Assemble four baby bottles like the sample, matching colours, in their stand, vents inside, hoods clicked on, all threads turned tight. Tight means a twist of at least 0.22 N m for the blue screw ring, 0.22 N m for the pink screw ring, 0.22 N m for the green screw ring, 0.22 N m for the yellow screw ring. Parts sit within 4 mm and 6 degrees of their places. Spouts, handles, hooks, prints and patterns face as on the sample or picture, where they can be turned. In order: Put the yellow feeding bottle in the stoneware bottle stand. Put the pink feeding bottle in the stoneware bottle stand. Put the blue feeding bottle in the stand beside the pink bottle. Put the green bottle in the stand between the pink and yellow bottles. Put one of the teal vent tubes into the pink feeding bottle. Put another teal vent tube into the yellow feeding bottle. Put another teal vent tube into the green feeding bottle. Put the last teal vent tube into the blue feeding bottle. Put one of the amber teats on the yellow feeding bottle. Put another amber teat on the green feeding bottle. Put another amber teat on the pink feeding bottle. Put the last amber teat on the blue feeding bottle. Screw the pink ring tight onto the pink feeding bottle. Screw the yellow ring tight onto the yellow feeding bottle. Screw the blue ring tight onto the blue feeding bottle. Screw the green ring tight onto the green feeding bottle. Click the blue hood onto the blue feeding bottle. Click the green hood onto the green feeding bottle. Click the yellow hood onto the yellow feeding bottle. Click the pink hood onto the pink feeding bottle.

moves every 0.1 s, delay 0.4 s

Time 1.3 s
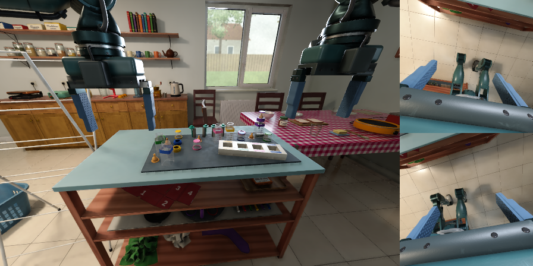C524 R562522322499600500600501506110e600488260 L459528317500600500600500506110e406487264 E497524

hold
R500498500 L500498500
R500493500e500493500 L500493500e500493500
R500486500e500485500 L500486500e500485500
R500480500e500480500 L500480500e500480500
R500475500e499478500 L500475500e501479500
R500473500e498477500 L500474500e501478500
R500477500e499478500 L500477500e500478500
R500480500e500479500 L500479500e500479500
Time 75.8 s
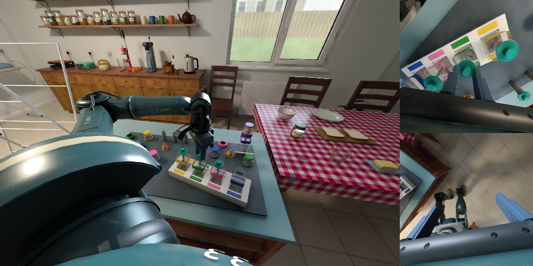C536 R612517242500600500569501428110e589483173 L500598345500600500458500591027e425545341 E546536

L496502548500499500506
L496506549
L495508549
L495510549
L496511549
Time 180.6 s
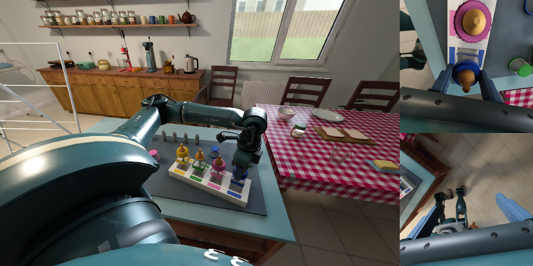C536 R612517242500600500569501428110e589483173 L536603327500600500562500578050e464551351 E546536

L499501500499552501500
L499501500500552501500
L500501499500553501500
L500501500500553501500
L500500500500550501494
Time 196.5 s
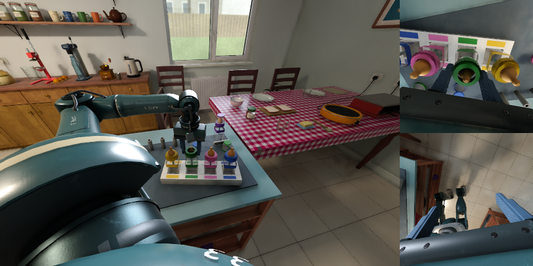C536 R612517242500600500569501428110e589483173 L491599349500600500401500516050e417543336 E546536

L500503500
hold
hold
L501502500500521500500
L501502500500542500500
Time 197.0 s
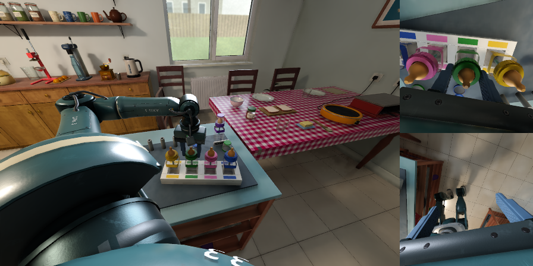C536 R612517242500600501569501428110e589483173 L491601349500600500401500515050e417544336 E546536

L501502500500552500500
L501502500500553500500
L501503500500553500500
L501502500500552500500
L500502500500552500500
L500502500500553500500
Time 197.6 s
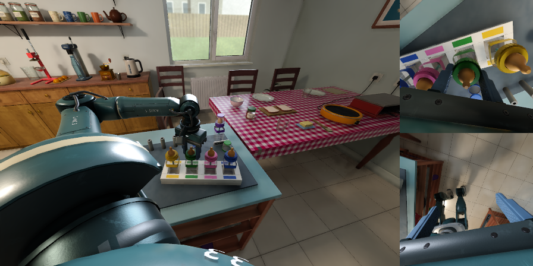C536 R612517242500600501569501428110e589483173 L491601349500600500426500567050e417544336 E546536

L500503500500553500500
L500503500501553501500
L500502500501553500500
L499502501501552500500
L499502501501552500500
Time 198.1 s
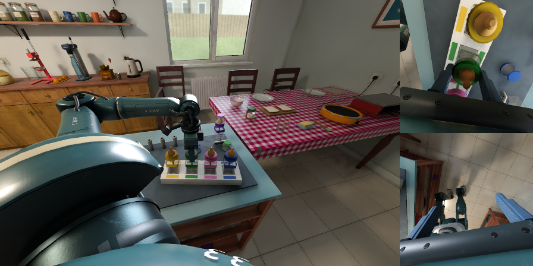C536 R612517242500600501569501428110e589483173 L492602349501600499503501600050e417544336 E546536

L500502501501553500500
L500502501501553500500
L500502501500553500500
L500502501500553500500
L500502501501553500500
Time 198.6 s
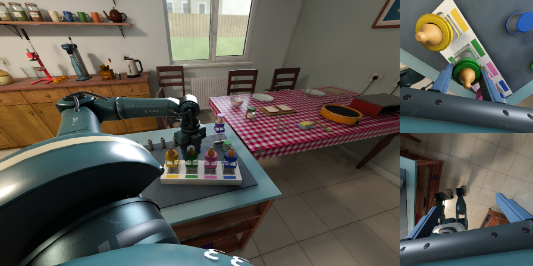C536 R612517242500600501569501428110e589483173 L491602348500600499588500547050e417544336 E546536

L500502501501552500500
L500502501500552500500
Re500500500 L500502501500553500500e499496500
L500502501500550500500
L500502501500534500500
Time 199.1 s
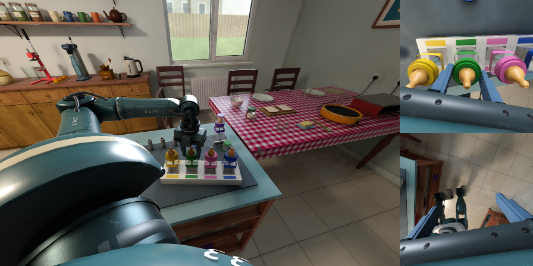C536 R612517242500600501569501428110e589483173 L491602348500600500589500454050e417544336 E546536

hold
hold
hold
L501502501500478500510
L501502501500454500509
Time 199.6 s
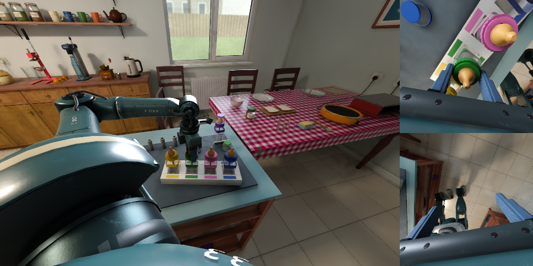C536 R612517242500600501569501428110e589483173 L491602348500600500534500406050e416543336 E546536

L501501501500444499500
L501500500500444499500
L500500500500444500500
L500500500500443500500
L500500500500443500500
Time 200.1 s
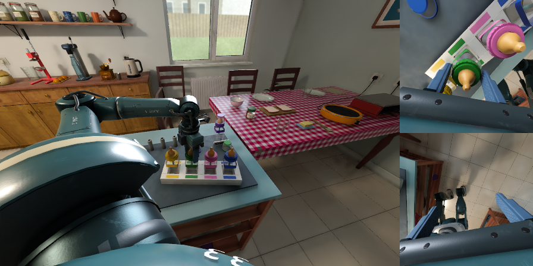C536 R612517242500600500569501428110e589483173 L491603348500600500570500428059e417544336 E546536

L500500500500444500500
L500499500500444500500
L500500500500444500500
L500500500500443500500
L500500500500443500500
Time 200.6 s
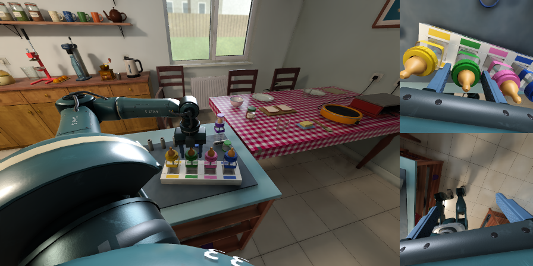C536 R612517242500600500569501428110e589483173 L491603349500600500597500524059e417544336 E546536

L500500500500444500500
L500500500500444500500
L500500500500444500500
L500500500500443500500
L500500500500443500500
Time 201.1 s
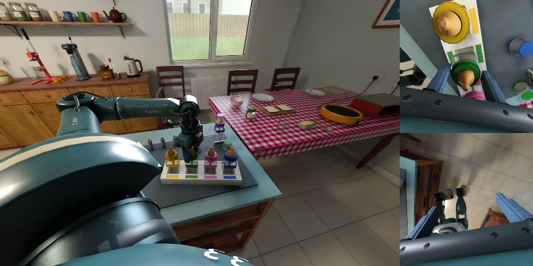C536 R612517242500600500569501428110e589483173 L491602349500600500538500592059e417544336 E546536

L500500500500444500500
L500500500500444500500
L500500500500444500500
L500500500500444500500
L500500500500451500487
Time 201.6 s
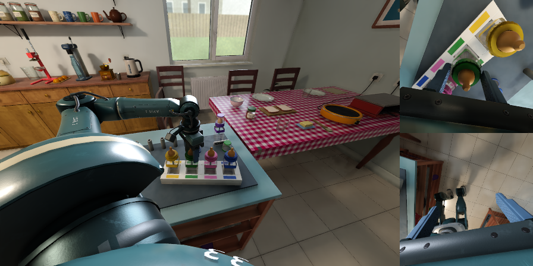C536 R612517242500600500569501428110e589483173 L491602349500600499431501573059e417544336 E546536

L500500500501487500500
L500500500501528500500
L500500500500548500500
Re500500501 L500500501500552500500e500496500
L500500501500552500495
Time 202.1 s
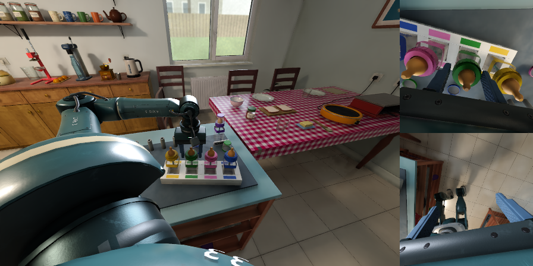C536 R612517242500600500569501428110e589483173 L491602349500600500401500489053e417544336 E546536

L500500501500555500500
L500501500501554500500
L500501500501552500500
L500500501501552500500
L500500501501552500500
